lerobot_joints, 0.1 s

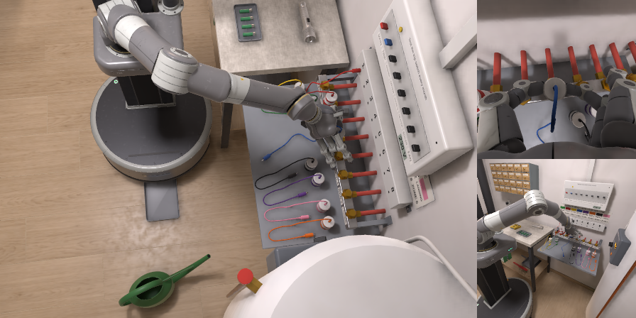R joints -23 57 51 90 108 -21 -54, 435 693 143, 14 67 -73, 98 -17 4, 32, tips 0 -32 157, 30 94 176, 0 24 159, -30 108 170. Torso joints 736. Base. Camera 955 190 1597, -30 9 -95, 11 99 6
{"j1.pos": -22.8, "j2.pos": 57.3, "j3.pos": 51.4, "j4.pos": 89.8, "j5.pos": 108.1, "j6.pos": -20.5, "j7.pos": -53.9, "grip.pos": 21, "thumb_x.pos": 0.0, "thumb_y.pos": -31.7, "thumb_z.pos": 157.2, "index_x.pos": 30.3, "index_y.pos": 94.4, "index_z.pos": 176.5, "middle_x.pos": 0.0, "middle_y.pos": 23.8, "middle_z.pos": 159.2, "ring_x.pos": -30.3, "ring_y.pos": 108.3, "ring_z.pos": 170.1, "t1.pos": 735.8, "forward.pos": 0.0, "left.pos": 0.0, "turn_left.pos": 0.0}

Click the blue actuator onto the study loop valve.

{"j1.pos": -22.7, "j2.pos": 57.1, "j3.pos": 51.3, "j4.pos": 90.1, "j5.pos": 107.8, "j6.pos": -20.1, "j7.pos": -53.6, "grip.pos": 11, "thumb_x.pos": 0.0, "thumb_y.pos": -21.7, "thumb_z.pos": 153.2, "index_x.pos": 30.3, "index_y.pos": 94.3, "index_z.pos": 176.6, "middle_x.pos": 0.0, "middle_y.pos": 5.8, "middle_z.pos": 151.2, "ring_x.pos": -30.3, "ring_y.pos": 108.7, "ring_z.pos": 169.7, "t1.pos": 736.2, "forward.pos": 0.0, "left.pos": 0.0, "turn_left.pos": 0.0}
